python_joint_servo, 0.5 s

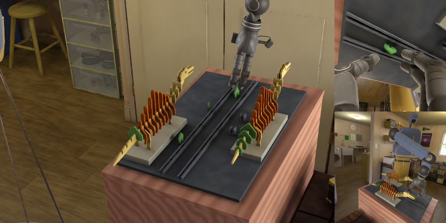R joints 91 13 -119 60 -74 25 -113, 887 -119 78, -24 0 -97, -35 -93 9, 48, tips 0 -36 177, 15 34 178, -15 35 178. Torso joints 845. Base. Camera 284 -1552 927, 20 82 -53, 96 -27 -5
arm.servo_j([1.581, 0.226, -2.083, 1.039, -1.296, 0.435, -1.966])
arm.gripper.move(0.048)
arm.move_thumb(0.000, -0.036, 0.177)
arm.move_index(0.015, 0.034, 0.178)
arm.move_middle(-0.015, 0.035, 0.178)
torso.move(0.845)
base.move(0.000, 0.000, 0.000)

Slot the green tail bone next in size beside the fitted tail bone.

arm.servo_j([1.557, 0.301, -2.028, 1.030, -1.235, 0.555, -1.504])
torso.move(0.839)
